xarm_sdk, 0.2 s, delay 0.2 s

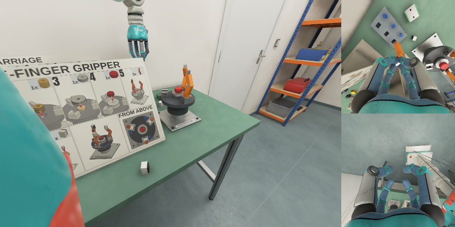R 398 -325 322, 0 -1 -100, -67 75 0, 33, tips 0 -23 123, 23 0 123, 0 23 123, -23 0 123. L 459 563 237, 0 1 -100, 97 -23 -1, 6, tips 0 8 124, 8 0 123, 0 -11 124, -8 0 124. Base. Head 44 33. Camera 140 62 319, 60 58 -55, 70 -72 0
right.set_servo_cartesian([398.0, -324.7, 322.2, -179.8, -0.3, -138.3])
right.set_gripper_position(220)
right.move_thumb(0.0, -22.9, 123.4)
right.move_index(23.1, 0.0, 123.1)
right.move_middle(0.0, 23.1, 123.3)
right.move_ring(-22.8, 0.0, 123.1)
left.set_servo_cartesian([458.8, 563.0, 237.0, -179.6, -0.5, 76.5])
left.set_gripper_position(38)
left.move_thumb(0.0, 8.4, 123.7)
left.move_index(8.0, 0.0, 122.9)
left.move_middle(0.0, -10.6, 124.2)
left.move_ring(-8.3, 0.0, 124.0)
base.move(0.0, 0.0, 0.0)
head.move(44.1, 33.0)

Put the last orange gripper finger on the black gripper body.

right.set_servo_cartesian([398.3, -324.8, 322.1, -179.9, -0.3, -138.3])
right.move_thumb(0.0, -22.4, 123.2)
right.move_index(22.8, 0.0, 123.1)
right.move_middle(0.0, 23.2, 123.3)
left.set_servo_cartesian([457.2, 527.7, 256.5, -179.1, -0.3, 49.9])
left.set_gripper_position(0)
left.move_thumb(0.0, -2.9, 117.6)
left.move_index(-5.7, 0.0, 114.5)
left.move_middle(0.0, 6.8, 114.1)
left.move_ring(9.0, 0.0, 113.6)
